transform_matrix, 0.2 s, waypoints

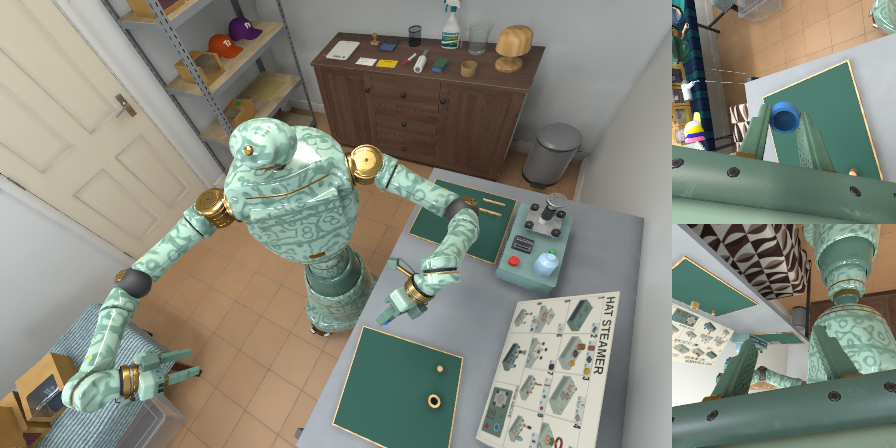R 471 -355 276, -24 68 -69, -81 -54 -24, 60. L 486 171 262, 11 -66 -74, -30 69 -66, 28. Base. Camera 734 150 1072, -58 -5 -81, 19 96 -19
right matrix: 0.534 -0.809 -0.245 0.471 -0.497 -0.535 0.683 -0.355 -0.684 -0.243 -0.688 0.276; gripper: 0.060
left matrix: -0.947 -0.302 0.109 0.486 -0.296 0.691 -0.659 0.171 0.123 -0.657 -0.744 0.262; gripper: 0.028
base: 0.000 0.000 0.000

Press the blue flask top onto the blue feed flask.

right matrix: 0.397 -0.882 -0.254 0.476 -0.350 -0.402 0.846 -0.252 -0.848 -0.247 -0.468 0.279
left matrix: -0.987 -0.147 0.071 0.493 -0.139 0.536 -0.832 0.145 0.084 -0.831 -0.550 0.294; gripper: 0.025
